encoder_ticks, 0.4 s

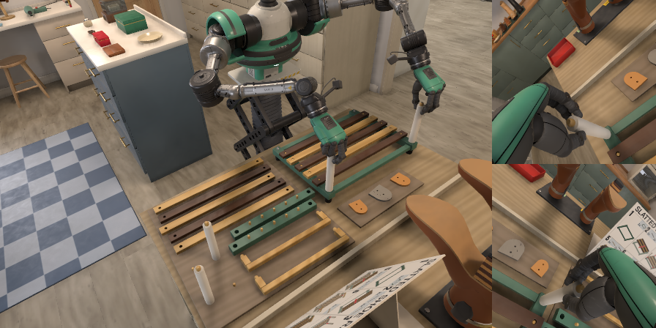R joints 82 45 -70 87 55 -70 41, 638 -206 193, -1 1 -100, 100 1 -1, 14, tips 14 30 124, 23 56 125, 6 62 125, -10 43 56, -22 42 51. L joints 113 42 -114 85 79 -51 44, 640 191 192, -3 1 -100, -99 10 3, 16, tips 15 -30 124, 24 -62 125, 5 -59 125, -10 -43 56, -22 -41 51. Torso joints 248. Base. Camera 1184 -773 839, -68 35 -65, 53 84 -11
2976,2556,1255,3036,2679,1249,2519,14,14,30,124,23,56,125,6,62,125,-10,43,56,-22,42,51,3334,2522,751,3010,2946,1473,2549,16,15,-30,124,24,-62,125,5,-59,125,-10,-43,56,-22,-41,51,248,0,0,2048

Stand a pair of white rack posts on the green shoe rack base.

3014,2434,1212,2964,2528,990,2962,0,17,46,119,22,50,123,6,53,121,-11,42,56,-21,41,52,3198,2530,933,2851,3268,1445,1791,1,15,-46,119,22,-53,122,5,-52,122,-11,-43,56,-21,-41,52,247,0,0,2048
